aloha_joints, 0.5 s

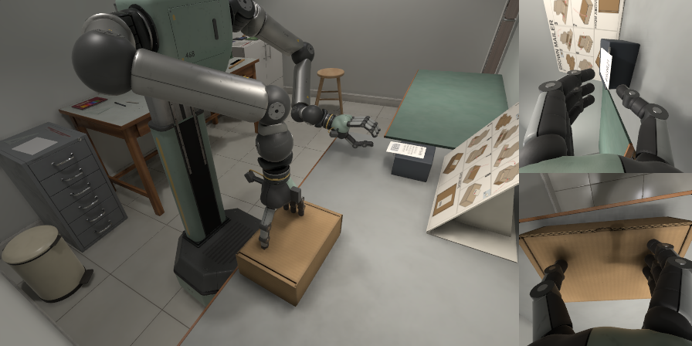R joints 94 34 -115 88 -67 4 51, 568 -220 872, 1 0 -100, -6 100 0, 119, tips 0 -69 145, 23 67 146, 0 67 146, -23 67 146. L joints 32 54 -91 103 64 -36 48, 598 304 878, 97 11 -21, -21 -2 -98, 32, tips 0 26 145, 23 -24 146, 0 -24 146, -23 -24 146. Torso joints 769. Base. Camera 874 -616 1388, -55 61 -58, 78 62 -9
[0.553, 0.934, -1.582, 1.797, 1.118, -0.633, 0.841, 0.26, 0.000, 0.026, 0.145, 0.023, -0.024, 0.146, 0.000, -0.024, 0.146, -0.023, -0.024, 0.146, 1.635, 0.589, -2.007, 1.529, -1.164, 0.064, 0.885, 0.94, 0.000, -0.069, 0.145, 0.023, 0.067, 0.146, 0.000, 0.067, 0.146, -0.023, 0.067, 0.146, 0.769, 0.000, 0.000, 0.000]

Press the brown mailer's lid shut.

[0.588, 0.877, -1.538, 1.663, 0.989, -0.624, 0.943, 0.26, 0.000, 0.026, 0.145, 0.023, -0.024, 0.147, 0.000, -0.025, 0.146, -0.023, -0.024, 0.147, 1.686, 0.624, -1.996, 1.524, -1.213, 0.101, 0.843, 0.94, 0.000, -0.069, 0.145, 0.023, 0.067, 0.147, 0.000, 0.067, 0.146, -0.023, 0.067, 0.146, 0.769, 0.000, 0.000, 0.000]
